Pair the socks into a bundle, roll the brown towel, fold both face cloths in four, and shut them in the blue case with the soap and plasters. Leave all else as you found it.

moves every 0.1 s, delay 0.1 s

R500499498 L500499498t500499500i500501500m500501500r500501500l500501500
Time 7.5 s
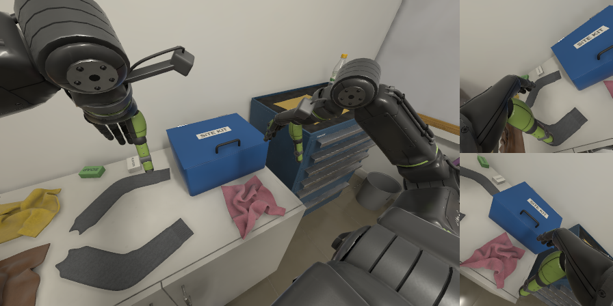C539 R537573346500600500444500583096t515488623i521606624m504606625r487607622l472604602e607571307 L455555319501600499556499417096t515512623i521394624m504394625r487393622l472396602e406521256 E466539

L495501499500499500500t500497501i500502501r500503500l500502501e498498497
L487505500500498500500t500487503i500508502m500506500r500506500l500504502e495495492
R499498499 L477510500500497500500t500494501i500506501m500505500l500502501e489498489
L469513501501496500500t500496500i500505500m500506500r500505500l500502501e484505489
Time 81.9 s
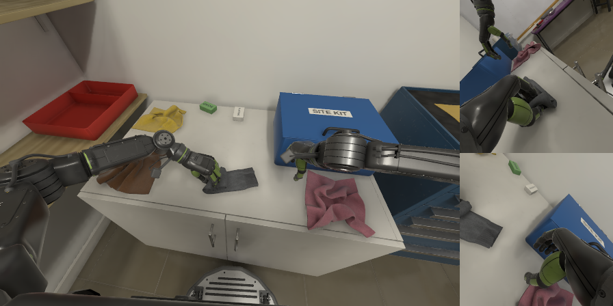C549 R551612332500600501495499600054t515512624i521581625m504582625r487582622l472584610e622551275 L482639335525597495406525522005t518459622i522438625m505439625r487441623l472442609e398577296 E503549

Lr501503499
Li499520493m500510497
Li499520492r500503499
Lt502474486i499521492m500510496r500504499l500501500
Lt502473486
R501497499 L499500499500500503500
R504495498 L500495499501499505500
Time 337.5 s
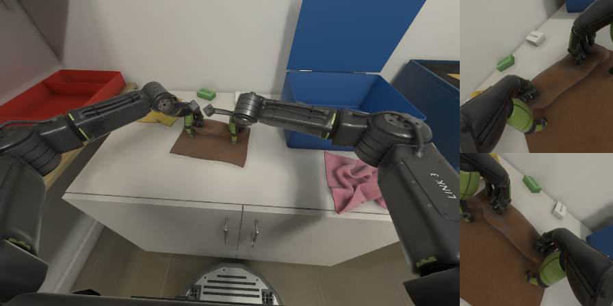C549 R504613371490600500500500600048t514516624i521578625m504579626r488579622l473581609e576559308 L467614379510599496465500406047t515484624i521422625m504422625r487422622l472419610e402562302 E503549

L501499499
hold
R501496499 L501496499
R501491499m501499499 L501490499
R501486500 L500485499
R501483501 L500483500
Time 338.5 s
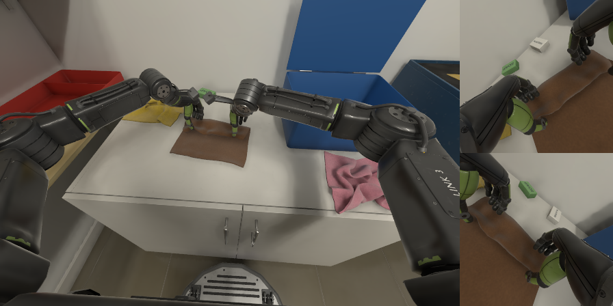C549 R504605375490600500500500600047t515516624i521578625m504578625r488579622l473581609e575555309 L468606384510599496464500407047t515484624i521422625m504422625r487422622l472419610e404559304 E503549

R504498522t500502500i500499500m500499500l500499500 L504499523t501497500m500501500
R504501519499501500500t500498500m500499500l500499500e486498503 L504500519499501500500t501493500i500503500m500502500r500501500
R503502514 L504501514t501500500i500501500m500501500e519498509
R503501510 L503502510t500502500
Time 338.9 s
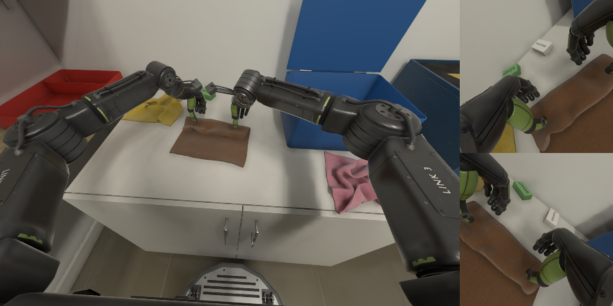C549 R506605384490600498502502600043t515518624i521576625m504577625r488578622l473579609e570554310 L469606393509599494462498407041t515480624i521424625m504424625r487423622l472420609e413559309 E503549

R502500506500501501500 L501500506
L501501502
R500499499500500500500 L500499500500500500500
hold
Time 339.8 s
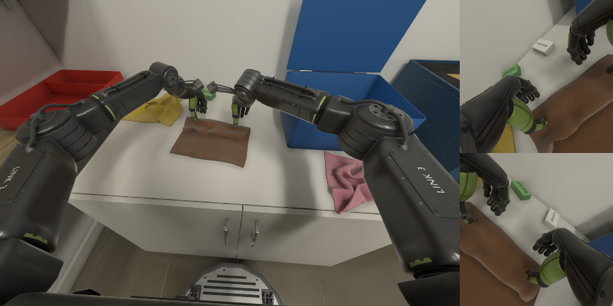C549 R506607387490599498503502600041t515519624i521575625m504576625r488577622l473579609e567555310 L469608396509599494462498407043t515482624i521424625m504424625r487424622l472422609e417560311 E503549

R501512497t500501500i500499500m500499500r500497500l500497500 L501511499t500497500i500502500m500501500r500503500l500502500
R501511498501501500500t500504500i500497500m500498500 L501511499500501500500t500490498i500506499m500503499r500502500
R501509498t500498500i500501500m500500501 L500508499t500500501i500501500m500501500r500505500l500505500
R501507498t500497500i501500500m500498500 L500505498t500496500i500502500m500502500r500506500l500506500
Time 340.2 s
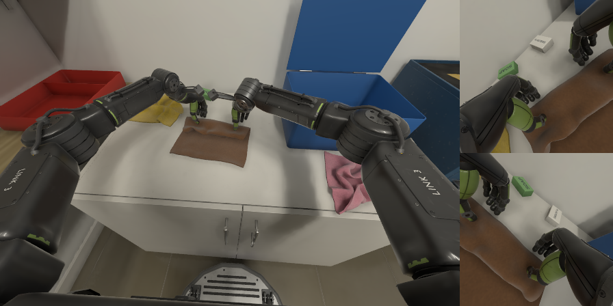C549 R506612386490599499503501600034t515524624i521572625m504574625r488574622l473576609e568558310 L469613396509599494462498408034t515476624i521428625m504426625r487426622l472424609e418562311 E503549

R501504498t500496501m500499500 L501503498t500505501i500498501r500499500l500500499
Rt499496501 Lr500497500l500497500
Lt500506500
Rt499496501i499500500
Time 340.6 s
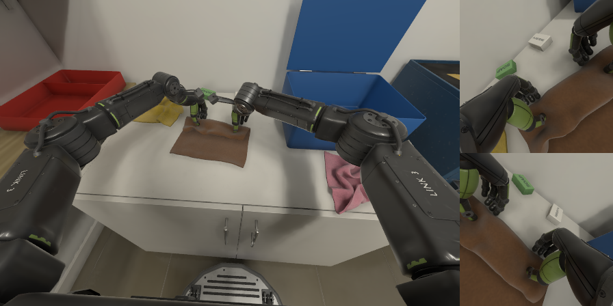C549 R506614386490599500504501600034t515523624i522572625m504573625r488573622l473575609e568559310 L469615396509599494461498408033t515476624i521428626m504428625r487428622l472426609e418563311 E503549

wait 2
Lt499501501
L501500499
R501501499 L501501499
R501502499t499497500 L501502499
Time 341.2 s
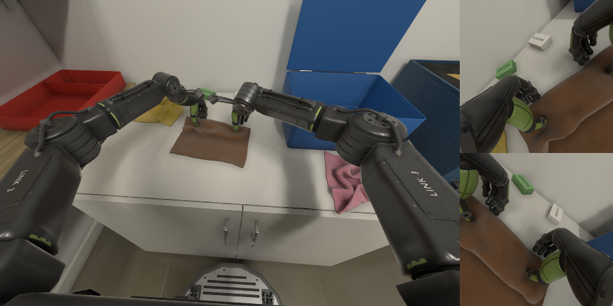C549 R506614386490599500504501600036t515521625i521572625m504573625r488573622l473575609e568559310 L469615396509599494461498408037t515480625i521428626m504428625r487427622l472425609e418563311 E503549

L500502499
R500502498 Lt500500499
R500503498 L500501499t500499500
L501502499
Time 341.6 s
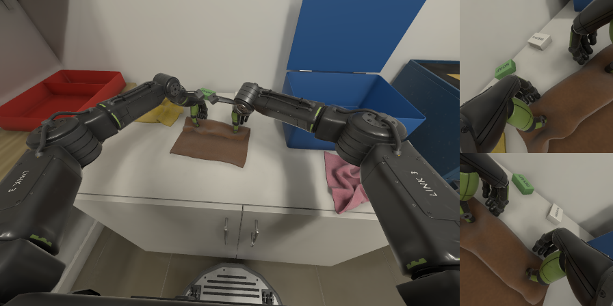C549 R506614386490599500504501600036t515521624i521572625m504573625r488573622l473575609e568560310 L469616396509599494461498408037t515480625i521428626m504428625r487427622l472425609e418564311 E503549

hold
R501503499
L500502499
Rt500502500m500499500r500494500l500494500 Lt501495499i500503499r500507500l500507500
Rt501510498i500496499m500497499 Lt501490498i500506499m500502500
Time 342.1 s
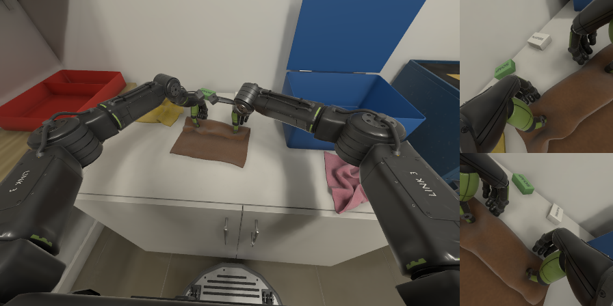C549 R506614386490599500504501600036t515521624i521572625m504573625r488573622l473575609e568560310 L469616396509599494461498408036t515479625i521428626m504428625r487427622l472425610e418564311 E503549

Rt500504500i500499500m500499500 L500503499t501485497i500508498m500503499
R500503499t501511498i500495500m500497500 Lt501487497m500503499
Rt500500501i500501500m500500501r500499500l500499500 Lt500491498i500504499m500503499r500502500l500502500
R501503499t500506499i500497500m500498500r500498500l500498500 Lt500497500i500502500m500502500
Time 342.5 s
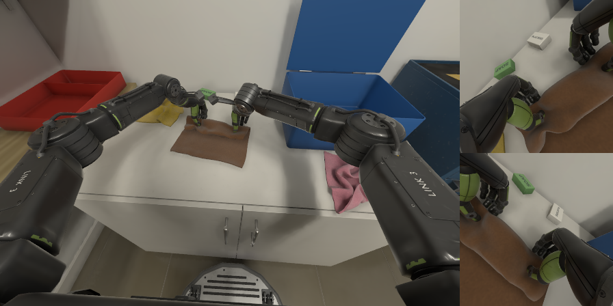C549 R506614386490599500504501600027t516528623i521569625m504570625r488568622l473570609e567560310 L469617396509599494461498408022t516469622i521434624m504431624r487434622l472432610e418564311 E503549

R501503499t501512497i500494499m500496499r500497500l500497500 L501502499t500493499i500504500m500503500
Rt501514496i500492498m500495498 Lt500492498i500505499m500503500r500502500l500501500
Rt501520494i500490498m500493498l500498500 Lt501484495i500510498m500506499r500502500l500502500
Ri500491498r500498499l500498500 L500503499t501484495r500503500
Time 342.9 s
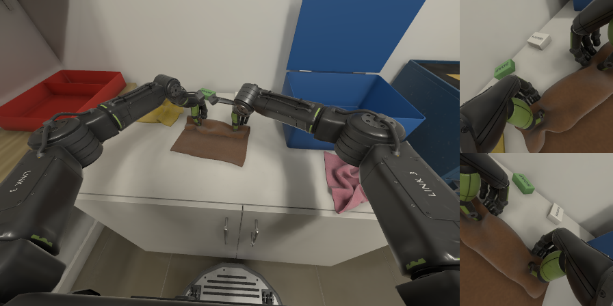C549 R506615386490599500504501600016t516535622i521564624m504567624r488565622l473567609e568560310 L469617396509599494461498408019t516468623i521435624m504432625r487435622l472434610e418564311 E503549

R500503499t502520491i500488496m500492498r500497500 Lt502478492i500513496m500508498l500502500
Rt502516493i500489497m500493498r500496500l500497500 Lr500503500l500502500
Rt501512495i500491497m500494499 Lt501482493r500503500l501503500
R500503498t501509497i499492498l500497500 Lt500486495i499511497r500503499
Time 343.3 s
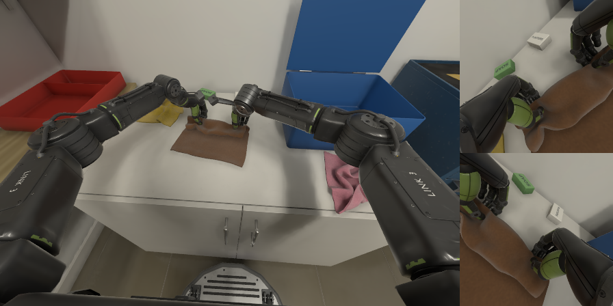C549 R506615387490599500504500600004t517543620i521561624m504563624r488562622l473564609e567560310 L469617396509599494461498408011t517462622i521438624m504435625r487438622l472437610e418564311 E503549

Rt500506498i499494498r500498500 Lt500489496i499509498r500503499
R500503498500500500500t500503500i500495500m500497500r500498500l500498500 Lt499491497i500508498m501505499l500501500
Rt500505499i500494499m500496500r500498500 L500504498t500486495i500511497m501506498r500503500l500501500
Rt500506498i500493498m501495499r500498500l499498500
Rt501513495i499489497m501493498r500497500l499498500 L500503498t501477490i499516495m500509497l500501500
Rl500498500 Lt502474488i499517494m500510497
Rt502521490i499485495m500491497 Li499518493r501503499l500501500
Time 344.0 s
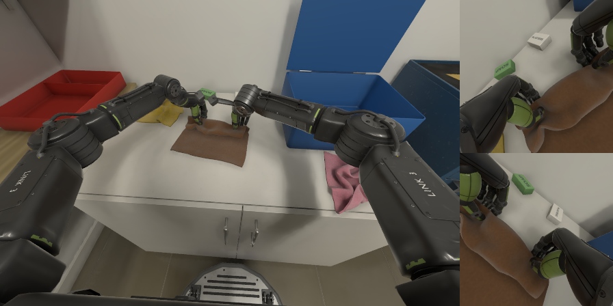C549 R506615387490599501504500600003t517543621i521560625m504561625r488558622l472559609e568560310 L469617396509599494461499408009t517462622i521439625m504436625r487440622l473440610e418564311 E503549

Rt502523488i500484493m500490496r500498499l500499500 Lt502473487m501510496l500502500
Rt503524488i500483493r500498499l500499500 Li499519493m501510496r500503499
Rm501490496r500497499l500499500 Lt502473487r500503500
Rl500499500 Lm500511496
Rt502524487i498482493m501489496l500498500 Lr500503499l500501500
Rr500498500 Lt502472486i500520492r500503499
hold
Rr500498500 Ll500501500
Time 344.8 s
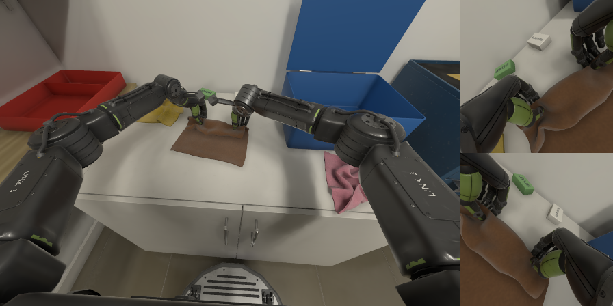C549 R506615387490599501504500600001t517544621i520560625m504560625r487555622l473556609e568560310 L470617396509599495461499408008t517461622i519439625m504438625r487442622l472443610e418564311 E503549

Rt503525487m500489496 Lm501511496r501503499
R501504498i500481493
hold
Rm501488495r500498500l500499500
Rt502526486i498481492
Rl500499500
hold
R500502500500500499500 L499502499501500501500
R500499502502500499500 L499499501503500500500
R501496505504500499500 L499495504506500499500t502471486
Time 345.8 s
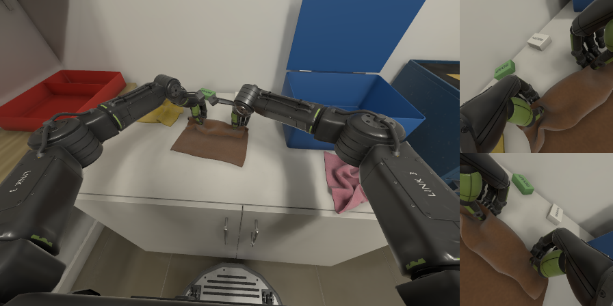C549 R506615387490600501504499600001t518544622i523559626m504559626r487554622l473555609e567560310 L470617396509599495461499408007t517461623i519439625m504438625r487443622l472443609e418564311 E503549

R501493508507500498500 L499492506509500499500
R501492509510500498500r500499499 L499491506511499499500r500503500l500501500
R501491508512499498500 L500491506513498498500i500521492m501511496
R502491508514499497500 L500491505514498497500
